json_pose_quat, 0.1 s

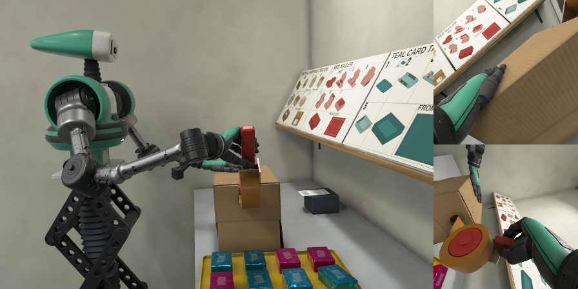R 527 -421 325, 76 33 -57, -1 87 49, 16, tips 16 32 124, 21 63 125, 5 63 125, -13 59 121, -28 59 109. L 495 -62 164, 45 -9 -89, -88 16 -46, 30, tips 56 -104 74, 27 -144 97, 5 -154 101, -17 -145 96, -39 -123 85. Base. Camera 426 -1361 503, 2 99 -14, 100 -3 -6
{"right": {"position": [0.527, -0.421, 0.325], "rotation": [0.403, 0.102, 0.879, 0.233], "gripper": 0.016, "thumb": [0.016, 0.032, 0.124], "index": [0.021, 0.063, 0.125], "middle": [0.005, 0.063, 0.125], "ring": [-0.013, 0.059, 0.121], "little": [-0.028, 0.059, 0.109]}, "left": {"position": [0.495, -0.062, 0.164], "rotation": [0.147, -0.622, 0.747, -0.182], "gripper": 0.030, "thumb": [0.056, -0.104, 0.074], "index": [0.027, -0.144, 0.097], "middle": [0.005, -0.154, 0.101], "ring": [-0.017, -0.145, 0.096], "little": [-0.039, -0.123, 0.085]}, "base": [0.000, 0.000, 0.000]}

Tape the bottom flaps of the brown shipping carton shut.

{"right": {"position": [0.528, -0.394, 0.337], "rotation": [0.402, 0.107, 0.877, 0.240], "gripper": 0.001, "thumb": [0.018, 0.062, 0.111], "index": [0.020, 0.047, 0.119], "middle": [0.005, 0.054, 0.122], "ring": [-0.012, 0.057, 0.120]}, "left": {"position": [0.493, -0.067, 0.149], "rotation": [0.140, -0.625, 0.750, -0.166], "gripper": 0.028, "thumb": [0.058, -0.102, 0.076], "index": [0.027, -0.140, 0.101], "middle": [0.004, -0.151, 0.104], "ring": [-0.017, -0.143, 0.100], "little": [-0.040, -0.121, 0.087]}}
